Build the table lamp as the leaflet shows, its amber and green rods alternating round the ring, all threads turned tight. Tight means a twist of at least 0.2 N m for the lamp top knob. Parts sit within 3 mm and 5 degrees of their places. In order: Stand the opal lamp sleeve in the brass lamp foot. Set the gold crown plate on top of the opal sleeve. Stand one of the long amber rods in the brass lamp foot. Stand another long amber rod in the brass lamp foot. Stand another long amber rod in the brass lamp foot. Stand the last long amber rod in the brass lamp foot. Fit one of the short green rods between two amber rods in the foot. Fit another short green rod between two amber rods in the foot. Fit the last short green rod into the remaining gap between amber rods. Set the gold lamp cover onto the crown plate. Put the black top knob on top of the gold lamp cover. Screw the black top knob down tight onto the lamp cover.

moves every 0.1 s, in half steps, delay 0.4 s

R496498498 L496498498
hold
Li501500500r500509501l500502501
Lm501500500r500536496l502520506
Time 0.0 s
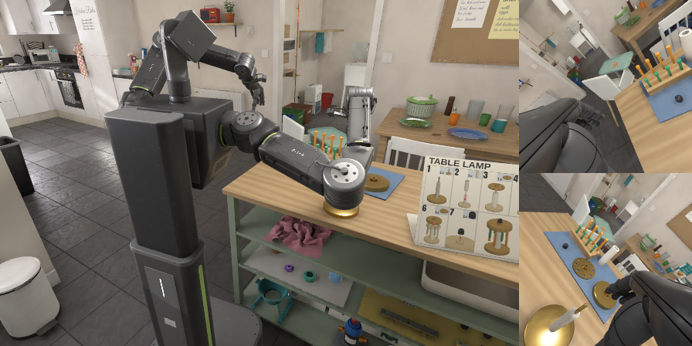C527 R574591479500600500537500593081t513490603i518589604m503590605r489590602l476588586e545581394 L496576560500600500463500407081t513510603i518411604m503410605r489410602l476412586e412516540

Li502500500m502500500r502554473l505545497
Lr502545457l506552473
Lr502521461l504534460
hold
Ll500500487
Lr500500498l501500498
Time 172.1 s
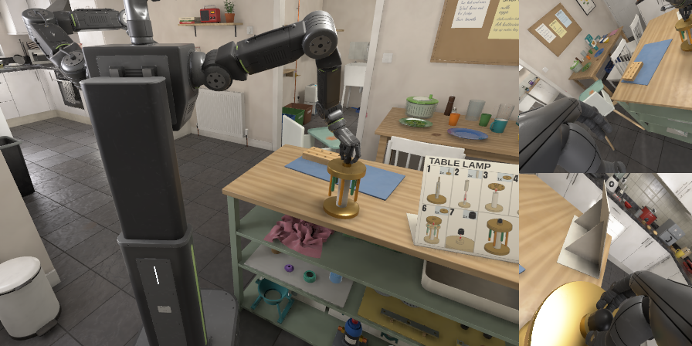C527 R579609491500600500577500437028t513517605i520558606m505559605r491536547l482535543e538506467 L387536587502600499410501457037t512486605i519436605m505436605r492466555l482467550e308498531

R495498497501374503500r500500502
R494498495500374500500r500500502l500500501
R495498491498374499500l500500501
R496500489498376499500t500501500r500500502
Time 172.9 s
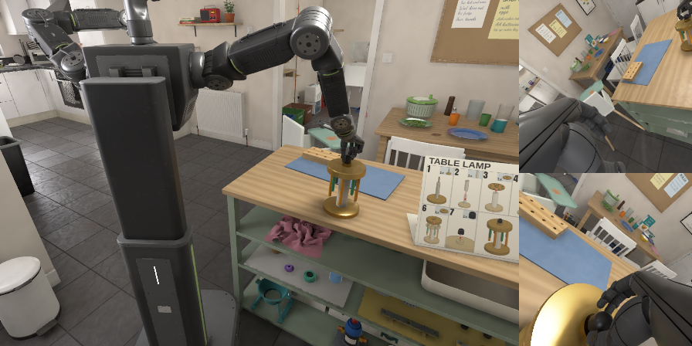C527 R578609492500600500564500577028t513518605i520559606m505559605r492534554l481534549e529508442 L387536587502600499410501457037t512486605i519436605m505436605r492466555l482467550e308498531

R499498497502374501500
R498496499502376501500
R498496499500386500500t500506500i500494500m500495500
R500496500500406500500
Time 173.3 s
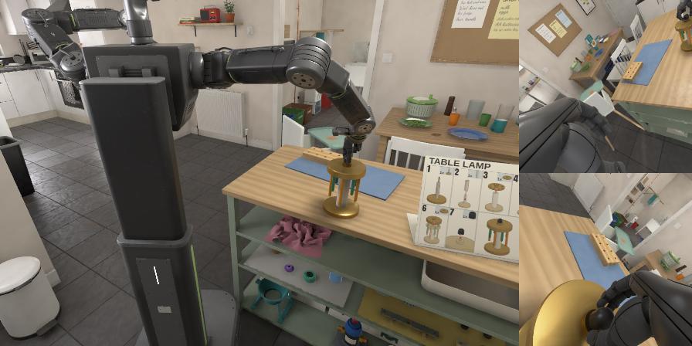C527 R578609491501600499496501600027t513519605i520559606m505559605r492534555l482533549e529524437 L387536586502600499410501457037t512486605i519436605m505436605r492466555l482467550e308498531

R500496500499434502500t500506500i499494500m500495500e527506564
R498496499499466502500t500502499i499498499m500499499
R498498499500500500500t500507498i499496499m500497499r500500499l500500499e506484516 Le502498501
R498498499500530500500t499512497i499494498m500495498r500500497l501500498e495478491
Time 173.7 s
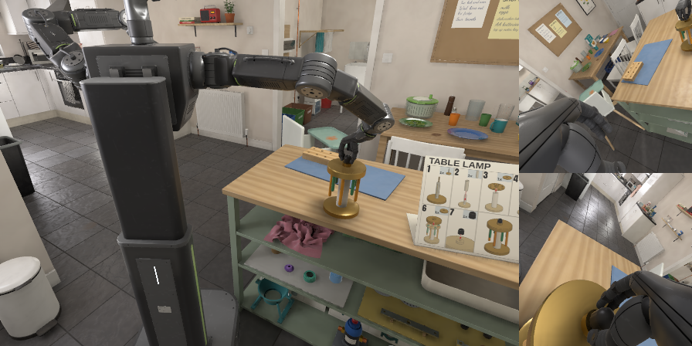C527 R578609491501600500435501576021t513522605i521556606m505557606r492534555l482532550e536530449 L387536587502600499410501457037t512486605i519436605m505436605r492466555l482467550e308498531

R498498499500560500500t499509498i500496499m500496499
R498496499500590500500l501501498
R498496499500610500500i499496499r500500498l501500498
R498496499501620498500r500500498l500500498
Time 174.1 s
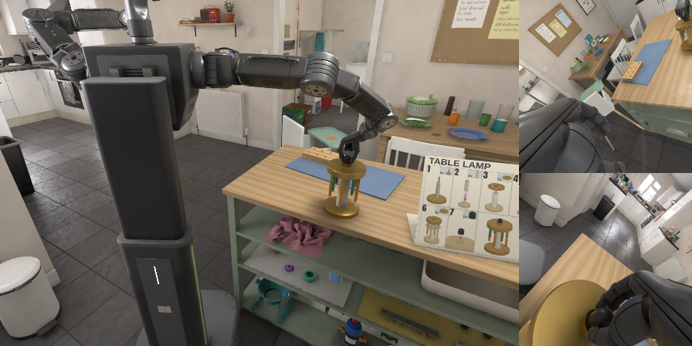C527 R578609491500600500427500569020t514523605i520555606m505556605r492534555l482532550e538530453 L387536587502600499410501457037t512486605i519436605m505436605r492466555l482467550e308498531

R498496499501624498500t501510497m500496498r500500498l500500498
R498496499503624499500t501511497i499495499m500495498r500500498l500500498
R499496497503624499500t502512497r500500498
R501496498503624499500r500500498l500501498
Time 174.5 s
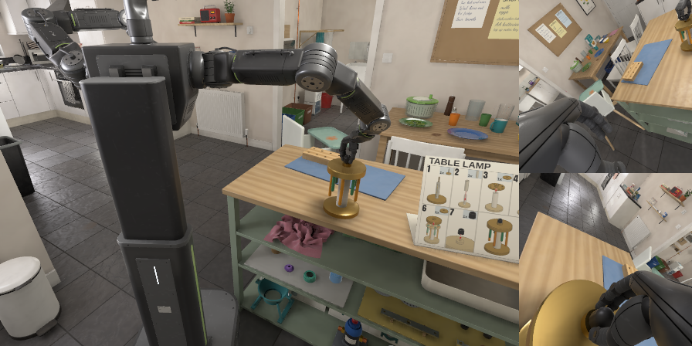C527 R578609491500600499479501598019t512523605i520554605m505556606r492534552l483533547e533522443 L387536586502600499410501457037t512486605i519436605m505436605r492466555l482467550e308498531

R501496498501626498500r500501498
R499496497500626500500e518436573
R498498499500624500500
R498498499498624499500
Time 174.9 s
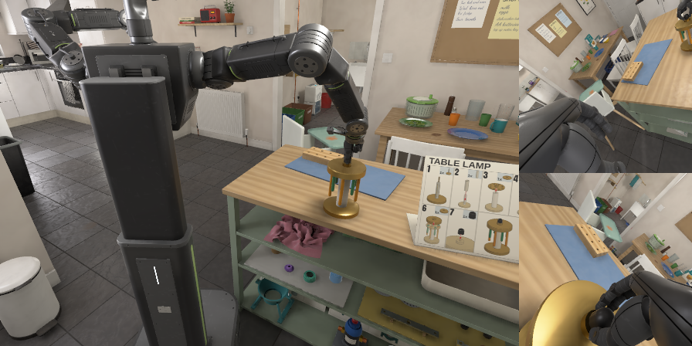C527 R578609492499600500550501587019t512523605i520554606m506555605r492534549l482533545e529511440 L387536586502600499410501457037t512486605i519436605m505436605r492466555l482467550e308498531

R499498497498624499500r500501499l500501499
R497498496498624499500
R497498496498624499500
R497498496498624499500
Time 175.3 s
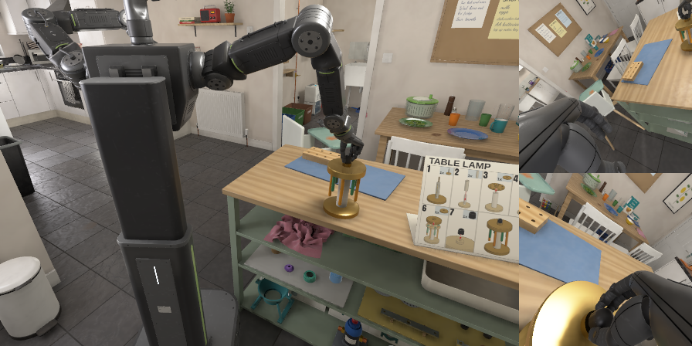C527 R578609492499600501595501531019t512522605i520553606m505555605r492535548l482534544e532502452 L387536587502600499410501457037t512486605i519436605m505436605r492466555l482467550e308498531

R497498496499626502500
R497498496499626502500
R496498498499614502500
R496498498499594502500e517540533
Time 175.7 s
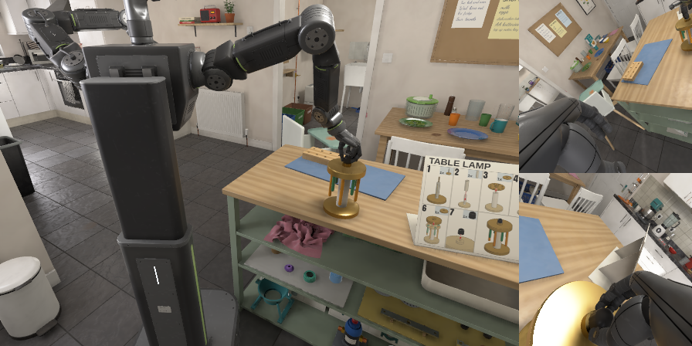C527 R578609491500600501591500459019t512523605i520554606m506555605r492535547l482535543e536504462 L387536587502600499410501457037t512486605i519436605m505436605r492466555l482467550e308498531

R496498498500564500500
R496498498500536500500
hold
hold
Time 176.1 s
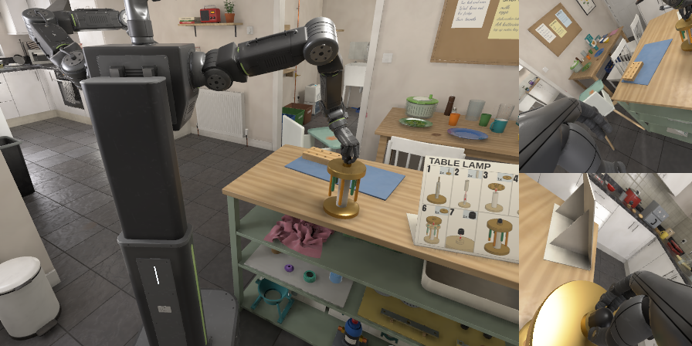C527 R578609491500600500551500414019t513523605i520554606m506555605r492535547l482535543e539510466 L387536587502600499410501457037t512486605i519436605m505436605r492466555l482467550e308498531

hold
hold
R496498498500496500500t500506498i499497499m500498499e500494509
R496498498500490500500t500499500i500499500m500499500e499488511
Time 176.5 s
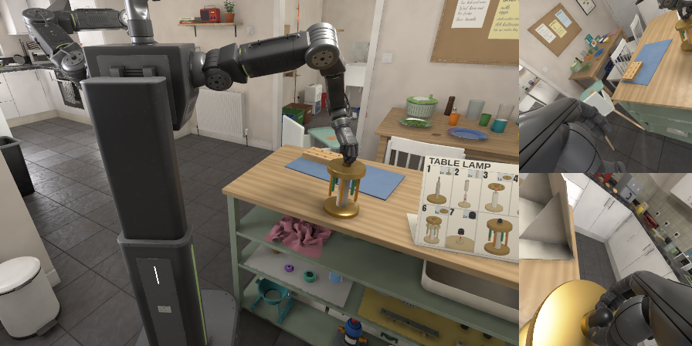C527 R578609491500600500531500405019t513523605i520554606m506555605r492535547l482535543e540513469 L387536587502600499410501457037t512486605i519436605m505436605r492466555l482467550e308498531

R496498498500472500500i500501500m500501500
R498498499500452500500t500499500i500502500m500502500
R499498497501422498500t500498500i500503500m500503500
R499498497501398498500t500497500i500503500m500503500
R498498499502382501500t500496500i500503500m500503500
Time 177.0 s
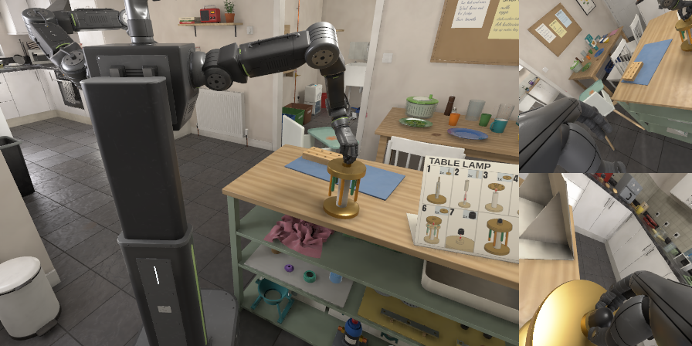C527 R578609491500600500532500405020t514522605i520554606m506555605r492535547l482535543e540512470 L387536587502600499410501457037t512486605i519436605m505436605r492466555l482467550e308498531

R496498500499376502500t499497500m500501500
R494498499499374502500t499499500i500502500r500500501l500500501
R494498499502374501500t499501500r500498503
R494496499502374501500i499500500r500499505l500498504
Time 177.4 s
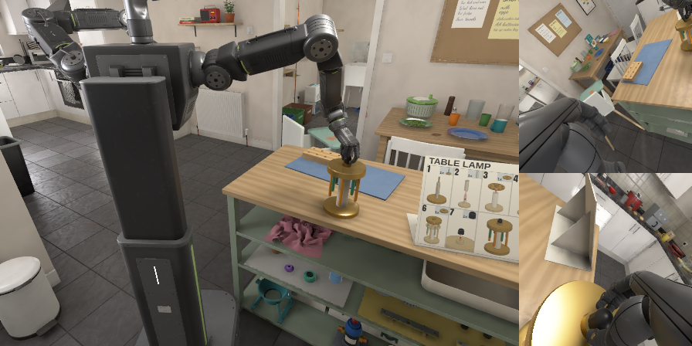C527 R578609491500600500571500430027t514519605i521558606m506558605r492535547l482535543e538505467 L387536587502600499410501457037t512486605i519436605m505436605r492466555l482467550e308498531

R495496497502374501500t500502500l500499503
R495498496500374500500r500500502l501499505
R494500495500374500500r500500502
R493502492498374499500t499501499l501499502
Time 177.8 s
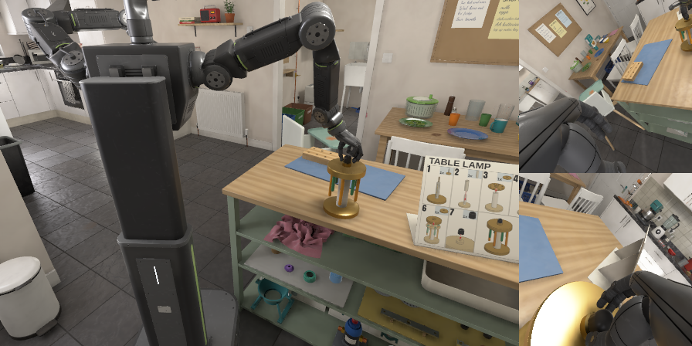C527 R579609492500600500600500495030t513517605i521560606m506559605r492534549l482535544e534499462 L387536587502600499410501457037t512486605i519436605m505436605r492466555l482467550e308498531

R496502489498374499500r500500502l500500501
R496502489498374499500t499502499l500500501
R497502492500374500500t499501500r500500502
R498500495500374500500
